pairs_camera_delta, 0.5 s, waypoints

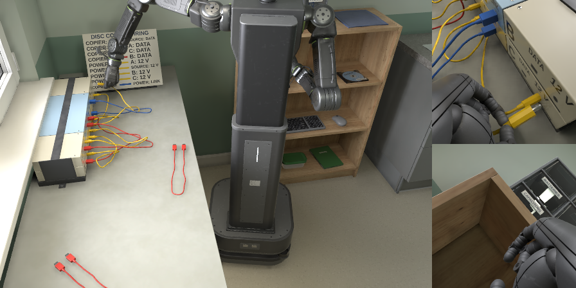R 322 -407 1900, -21 -13 97, -37 -91 -20, 13, tips 14 21 90, 14 57 91, 6 37 62, -9 34 55, -18 32 51. L -530 -279 1832, -48 48 74, -14 -87 47, 0, tips 15 -32 90, 16 -45 91, 5 -38 53, -9 -35 47, -18 -35 43. Base. Camera 1783, 1 -79 -62

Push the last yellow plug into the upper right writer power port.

R: position x=+0 y=+0 z=-1 rotation rx=+0.0 ry=+0.1 rz=+0.4 grip=+1 index index_x=+0 index_y=+0 index_z=+0 middle middle_x=+0 middle_y=+0 middle_z=+0 ring ring_x=+0 ring_y=+0 ring_z=+0 little little_x=+0 little_y=+0 little_z=+0 | L: position x=-3 y=+2 z=+1 rotation rx=+0.5 ry=+0.5 rz=+0.9 thumb thumb_x=+2 thumb_y=-16 thumb_z=-10 index index_x=+3 index_y=+15 index_z=-11 middle middle_x=+0 middle_y=+0 middle_z=+0 ring ring_x=+0 ring_y=+0 ring_z=+0 little little_x=+0 little_y=+1 little_z=+1 | base forward=+1 left=+0 turn_left=+0.0
